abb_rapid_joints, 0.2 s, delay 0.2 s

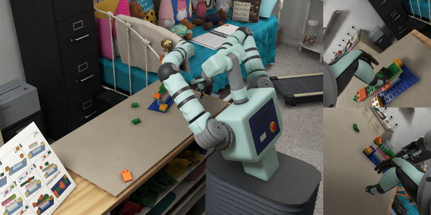R joints 148 67 -84 141 118 -91 121, 401 -61 95, -1 0 -100, 97 25 -1, 50, tips 13 8 104, 20 70 105, 5 71 105. L joints 150 29 -97 79 126 -101 124, 578 -67 131, -1 1 -100, -97 -26 1, 30, tips 13 -10 104, 13 -68 105, 5 -37 62. Torso joints 85. Base. Camera -521 1399 1092, 52 -67 -53, -79 -61 -1
T_ROB_R: MoveAbsJ [147.7,67.4,-84.3,140.7,118.2,-90.6,120.8], vmax, fine, tool0;
T_ROB_R: g_MoveTo 50.0;
T_ROB_R: Set_thumb [12.5,7.9,104.3];
T_ROB_R: Set_index [20.1,70.5,105.0];
T_ROB_R: Set_middle [5.1,70.6,105.4];
T_ROB_L: MoveAbsJ [149.5,29.5,-97.3,79.0,126.4,-101.1,123.6], vmax, fine, tool0;
T_ROB_L: g_MoveTo 29.7;
T_ROB_L: Set_thumb [13.0,-10.2,104.2];
T_ROB_L: Set_index [12.8,-68.2,105.2];
T_ROB_L: Set_middle [5.2,-36.9,62.3];
Set_torso [85.5];
Set_base [0.0,0.0,0.0];

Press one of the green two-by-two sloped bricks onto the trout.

T_ROB_R: g_MoveTo 50.2;
T_ROB_R: Set_thumb [12.6,7.8,104.3];
T_ROB_R: Set_index [19.9,70.9,105.7];
T_ROB_L: MoveAbsJ [150.0,29.4,-97.0,77.8,127.3,-102.0,122.9], vmax, fine, tool0;
T_ROB_L: g_MoveTo 30.1;
T_ROB_L: Set_thumb [13.1,-9.8,104.2];
T_ROB_L: Set_index [12.8,-68.3,105.2];
T_ROB_L: Set_middle [5.2,-36.9,61.9];
Set_base [0.1,-0.2,0.0];
